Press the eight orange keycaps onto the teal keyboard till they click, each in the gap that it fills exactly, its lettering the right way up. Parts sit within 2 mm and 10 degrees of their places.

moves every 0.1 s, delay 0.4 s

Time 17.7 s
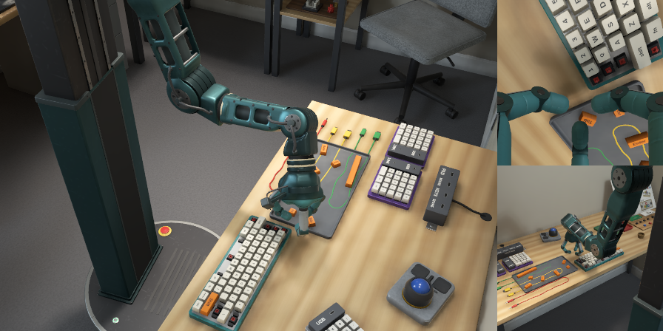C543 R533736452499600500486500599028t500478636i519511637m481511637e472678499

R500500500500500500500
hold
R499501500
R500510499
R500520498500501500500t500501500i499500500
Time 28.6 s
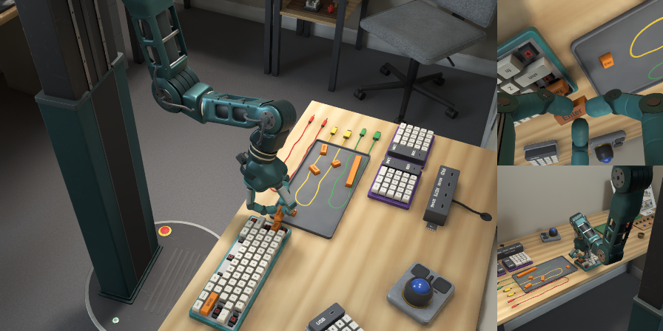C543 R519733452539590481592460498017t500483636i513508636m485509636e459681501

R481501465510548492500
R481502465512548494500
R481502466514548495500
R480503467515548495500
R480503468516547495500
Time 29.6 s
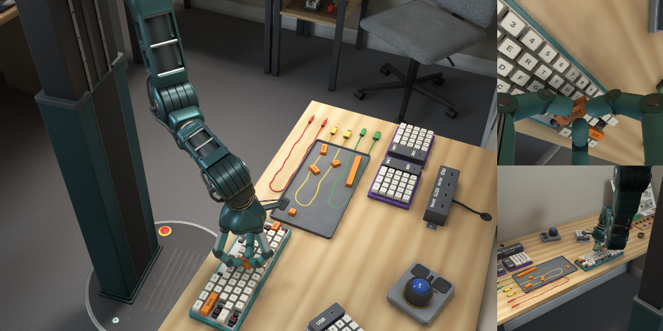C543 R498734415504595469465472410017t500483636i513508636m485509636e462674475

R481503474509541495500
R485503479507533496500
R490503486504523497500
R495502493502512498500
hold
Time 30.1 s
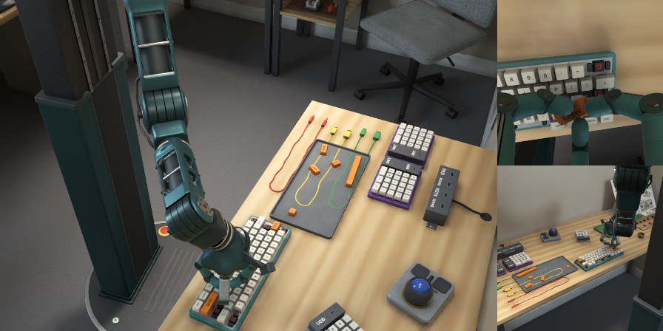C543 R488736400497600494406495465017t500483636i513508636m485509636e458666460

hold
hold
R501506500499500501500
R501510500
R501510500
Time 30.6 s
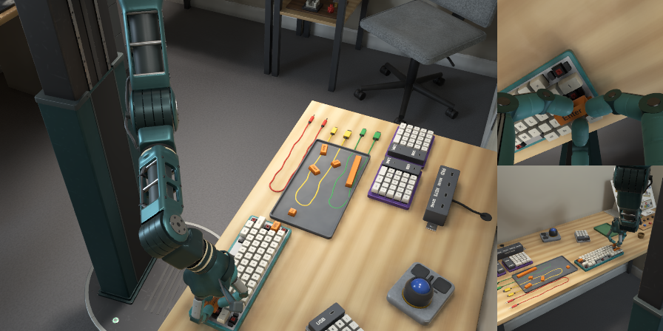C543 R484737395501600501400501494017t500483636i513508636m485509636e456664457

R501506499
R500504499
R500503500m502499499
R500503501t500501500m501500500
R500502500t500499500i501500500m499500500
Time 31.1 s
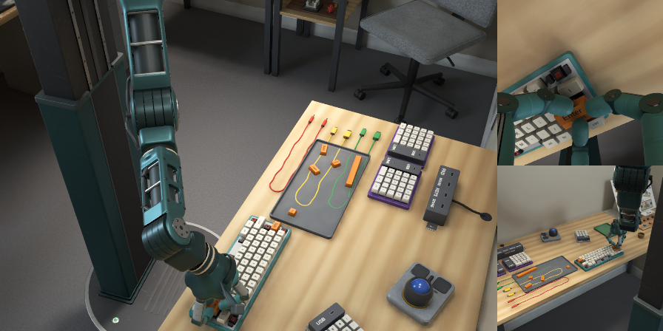C543 R484740395500600500400500494017t500483636i513508636m485509636e456663456

Rt500498500i501501500m499501500
R500501500t500497500i503501500m498501500
Rt500496500i505503500m496502500
Ri505503501
hold
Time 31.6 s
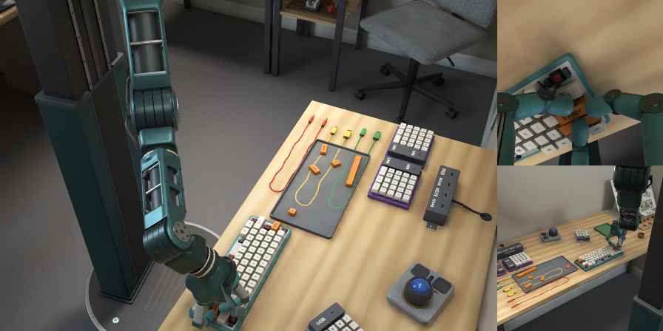C543 R484742395500600500400500494017t500483636i513508636m485509636e456662456

R500499500t500499500
R500494500
R501489502
R506487510500497500500
R513487522500493500500
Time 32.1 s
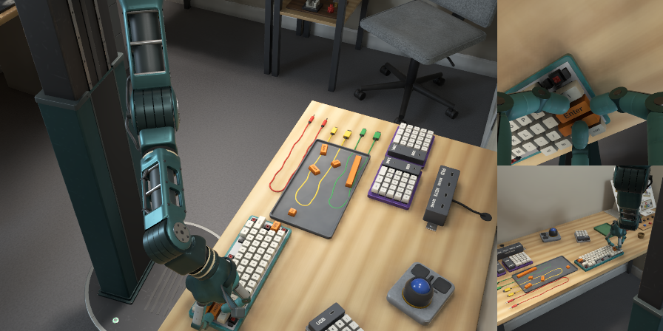C543 R484742395500600500400500494027t500478636i519511636m481511636e456662455

R521491537500488500500
R528495548501484500500
R532498553501481500500
R532500553501480500500
R532501553500479500500
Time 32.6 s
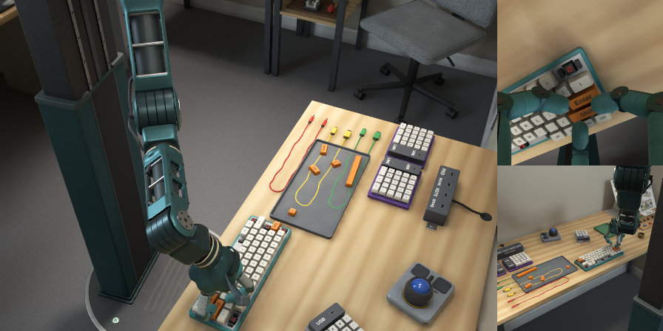C543 R488736401500600499401500487028t500478636i519511636m481511636e457669465

R532501552500479500500
R531500552501478500500
R531500553501477500500
R532500553501476500500
R532501552501476499500
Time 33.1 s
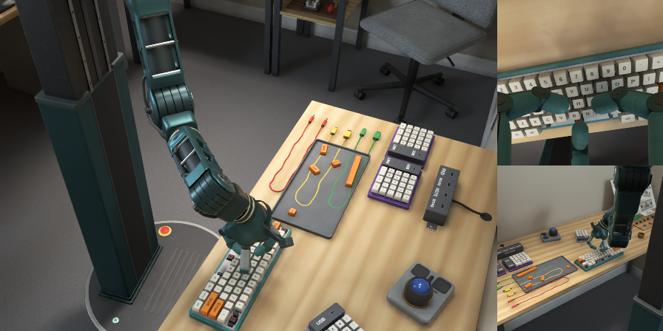C543 R504735429499600499412499453028t500478636i519511636m481511636e461676482

R529502548501478499500
R525504543501481500500
R519506532501485500500
R513507520501490500500
R506505510
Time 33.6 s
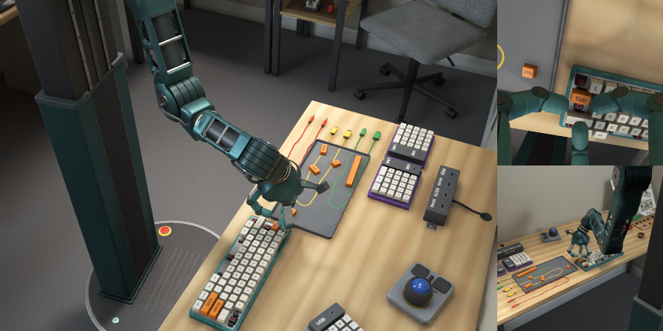C543 R521736456500600499439499421028t500478636i519511636m481511636e466678491

hold
R500500500500500499500
hold
hold
R500511499501501500500
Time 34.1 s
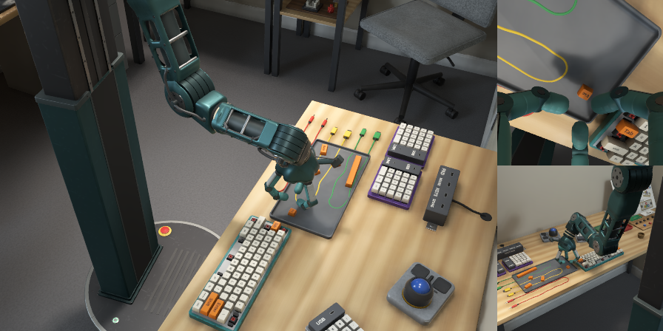C543 R529738469499600500456499410028t500478636i519511636m481511636e469678493

R500521498501502500500
R500522498
R501517498t500501500
R501511499t500503499i497498499m503498499
R500505500t500503500i498499500m502499500
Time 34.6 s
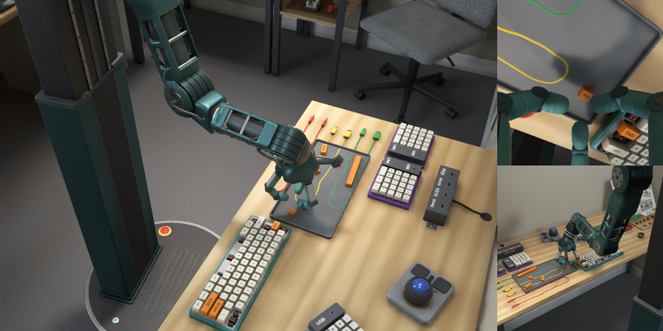C543 R528741469500600500455500411028t500478636i519511636m481511636e469678493

Rt500505500i496498500m504498500
Ri496498501m504498501
R500500500t500504500i496498500
Rt500503500i496497500m504498500
Rt500504500i500500499m500500499
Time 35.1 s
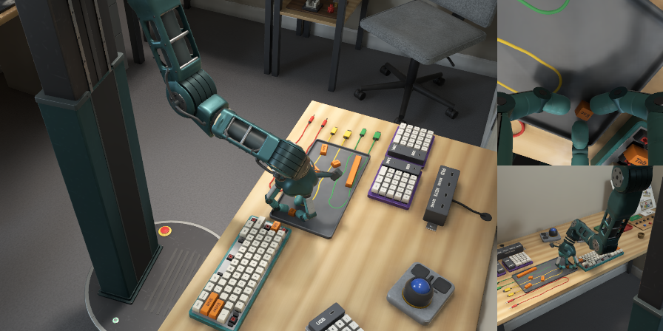C543 R529748468500600501454500411023t500481636i517510636m483510636e470677492

Rt500504500m500500499
Rt500504500i500500499
Rt500504501
Rt500504500
Rt500504500
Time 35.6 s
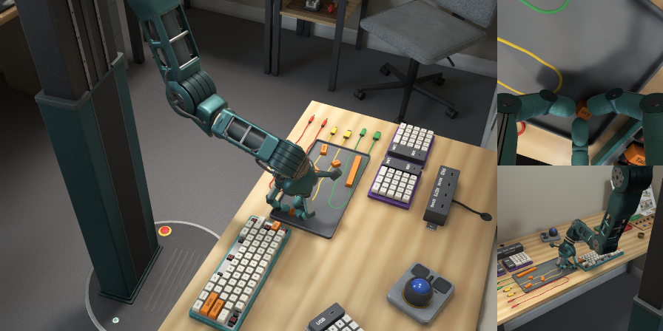C543 R529748468500600500454500411016t500487636i515509637m485509637e470677492

Rt500505500
Rt500501498i497498498m503498498
hold
Rt500500499i495497498m504497498
hold
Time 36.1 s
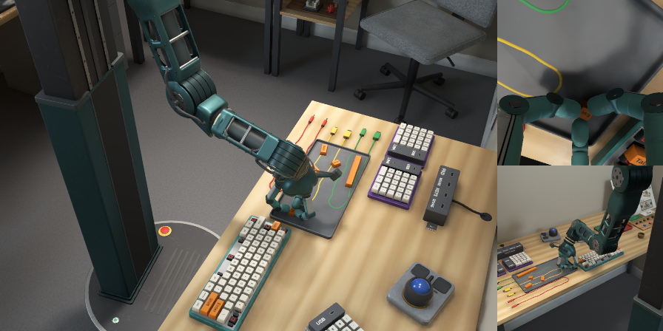C543 R529748468500600500454500411012t500493636i515509637m485509636e470677492

hold
hold
hold
hold
hold
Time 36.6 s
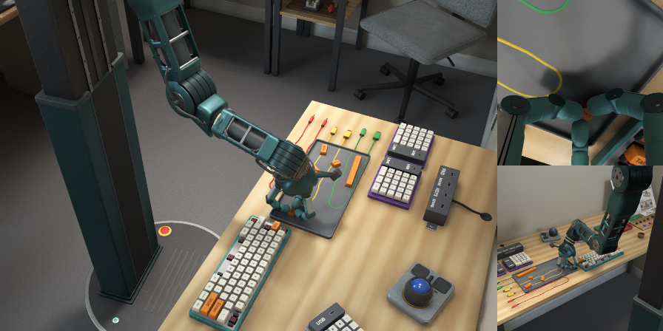C543 R529748468500600500454500411011t500494635i515509637m485509637e470677492

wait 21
R500499500500501500500
R500496500
R500488500
R500480500499498499500
R501475497495489497500
R500474494490478494500
R500480491485467492500
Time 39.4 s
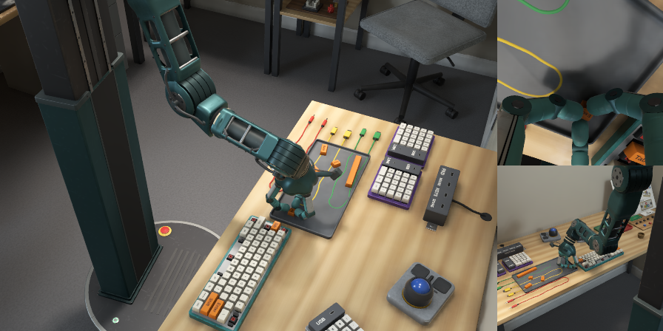C543 R529746468500600500454500411011t500494635i515508637m484509637e469678492

R500488489480459491500
R499493488478455492500
R498495488477455493500
R498496488477454496500
R496497488478454499500
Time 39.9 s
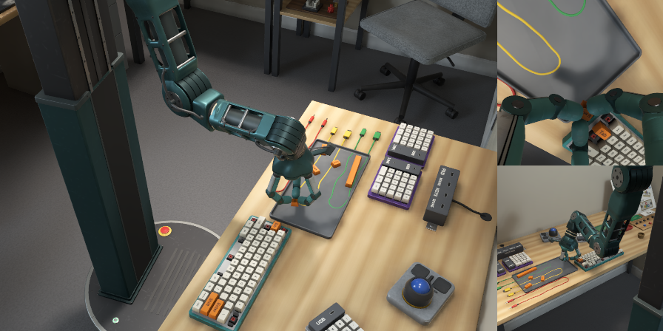C543 R529734464516597482496483402011t500494635i515508637m484509637e466679496

R495498489481453504500
R495499489483452508500
R495501490486452513500
R495503490489453516500
R495504491492453519500
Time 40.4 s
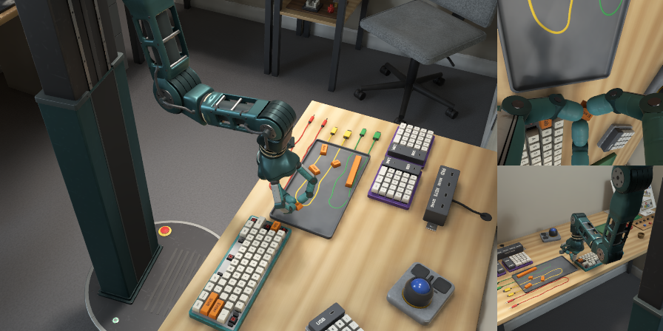C543 R528732457542586471565449443011t500494635i515508637m484509637e461681501

R494504491494453520500
R494503491495453521500
R494504492496453521500
R494504492496455519500
R494504493497459517500
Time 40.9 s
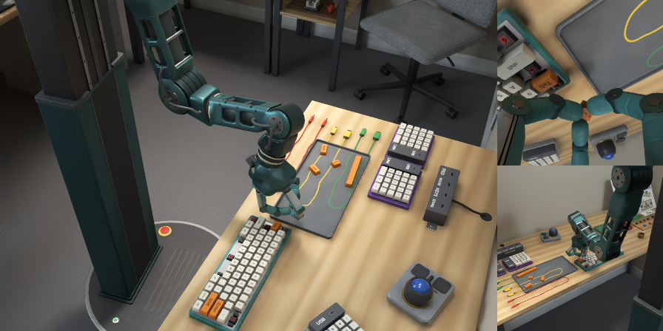C543 R525734452534594491592469525011t500494635i515508637m484509637e466679498

R496504495498468514500
R497504497499478510500
R498503498500489505500
R499501499500496501500
R500500500
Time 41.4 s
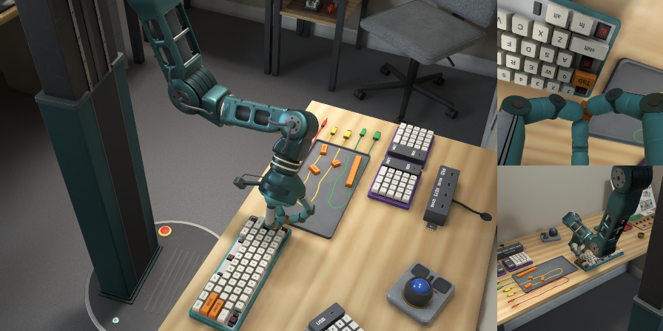C543 R521736449504600500553498585011t500494635i515508637m484509637e471678496

hold
hold
hold
hold
hold
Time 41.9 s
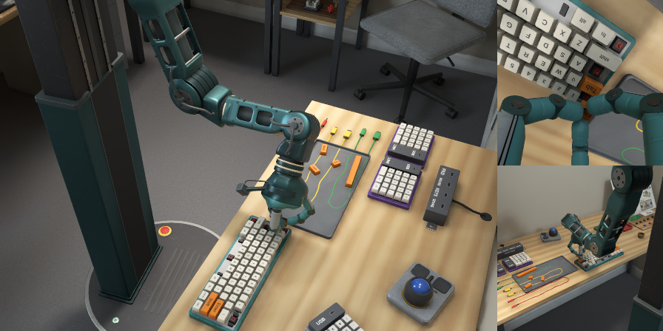C543 R521737448500600500544500590011t500494635i515508637m484509637e471678496

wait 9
R500505500500501500500
R500509500
R500509500500501500500
R501506500
R501504500t500496500i498499498m502499498
R500503500t500489501i502501499m499501499
R500503500t500485501i504502499m497502499
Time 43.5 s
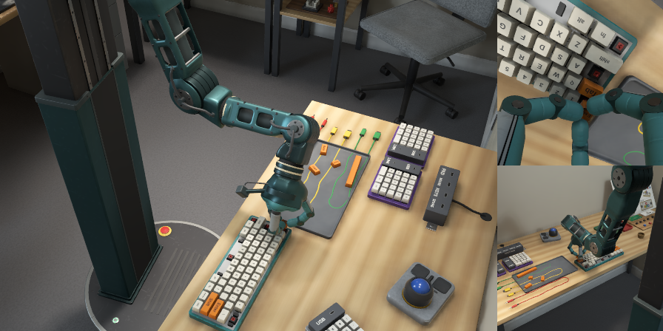C543 R521740448500600500545500589011t500494635i515508637m484509637e471678496

R500503500t500487501i505503500m496502500
hold
Ri502501500
hold
hold
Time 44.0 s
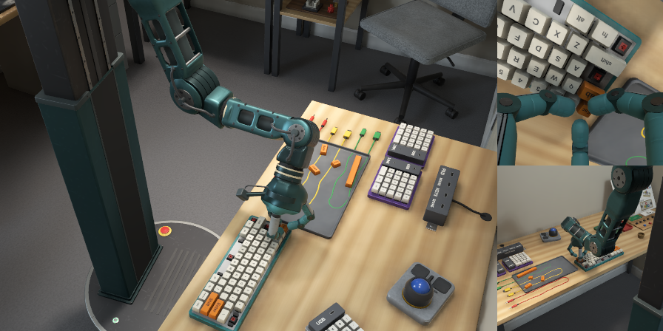C543 R521742448500600500545500589024t500481636i518510636m482510636e471678496

R500495500
R501490502
R506486511500498500500
R513486522500495500500
R523490536500492500500
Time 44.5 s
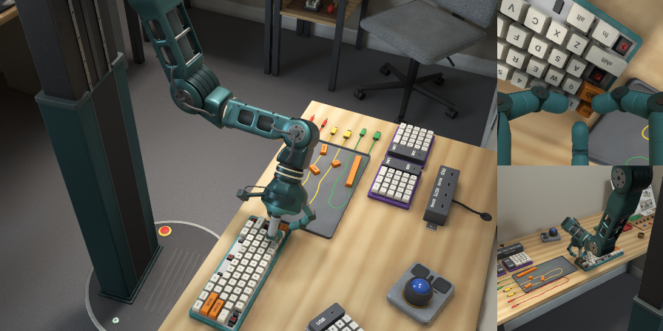C543 R521741448500600500545500589028t500477637i519511636m481511636e471678496

R530495547500490500500
R534498552500488500500
R534500553501488500500
R534500553501489500500
R533500553501490500500
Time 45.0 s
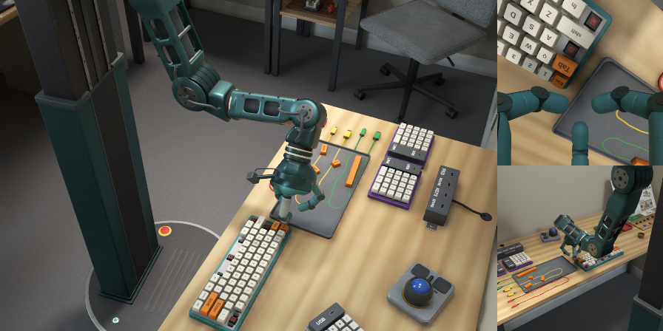C543 R530735462500600499536500593029t500477637i519511636m481511636e474678501

R533500552501491500500
R533500552501491500500
R531501548500492499500
R527503542500494499500
R520506531501496500500
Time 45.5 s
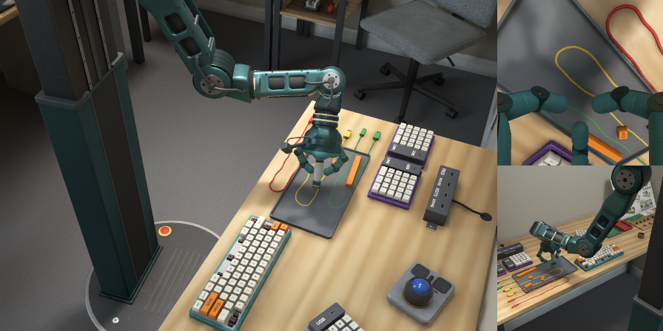C543 R547735490500600500517500599029t500477637i519511636m481511636e485674509

R513507520
R506505510501499500500
R502501503
hold
R500499499500500499500
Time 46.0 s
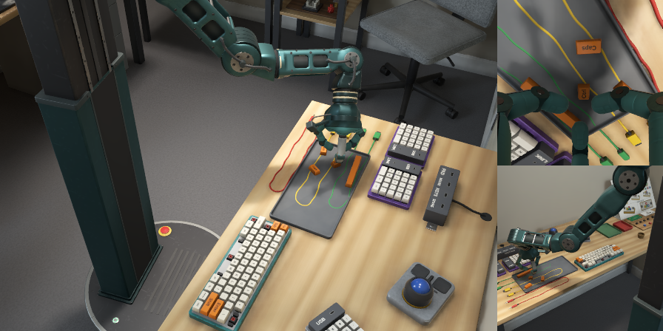C543 R560738510500600500507500600029t500477637i519511636m481511636e498665518

hold
hold
R500512499
R500523499
R500523499
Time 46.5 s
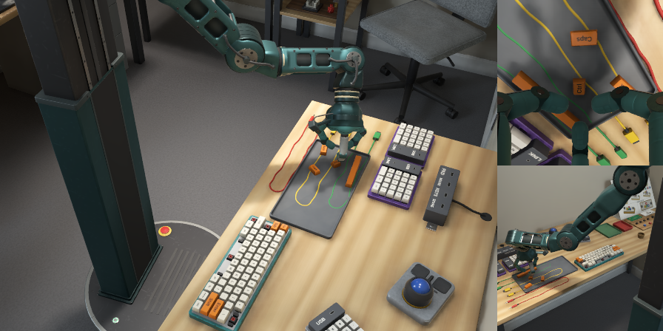C543 R561738511500600500507500600029t500477637i519511636m481511636e498665518

R500517500t500501500
R500511500t500503499i497498499m503498499
R499506500t500503500i498499500m502499500
Rt500508500i494496500m507496500
Rt500505500i496498500m504498500
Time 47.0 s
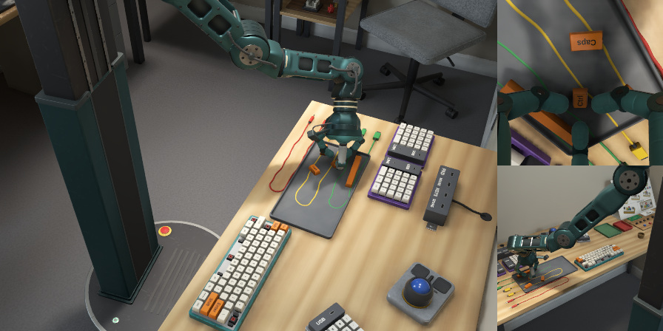C543 R561746510500600500506500600028t500478637i519511636m481511636e502662518

Rt500501499i497498499m503498499
Rt500500498i497498498
Rt500502499i496498498m502499499
Rt500503499
hold
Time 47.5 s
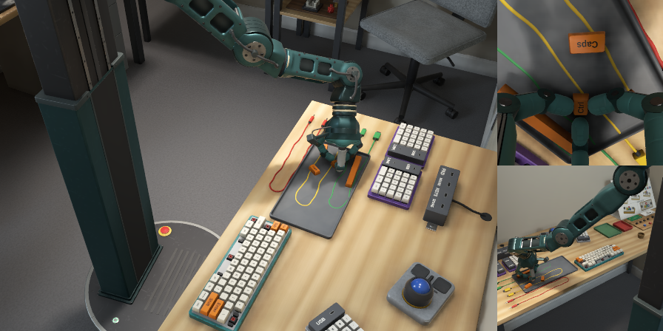C543 R560748510500600500506500600018t500483637i516509637m486508636e503661519

hold
hold
R500497500
R500494500500500501500
R500487500
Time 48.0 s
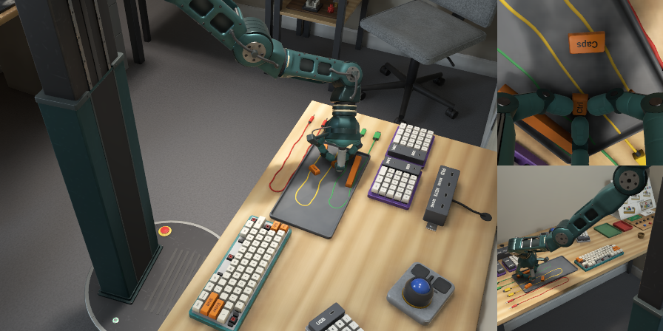C543 R560748510500600500507500600017t500483637i515509637m488507635e503661519

R500481499500499500500
R493479494500496500500
R485479487500493500500
R471484474500488500500
R460489462500483500500
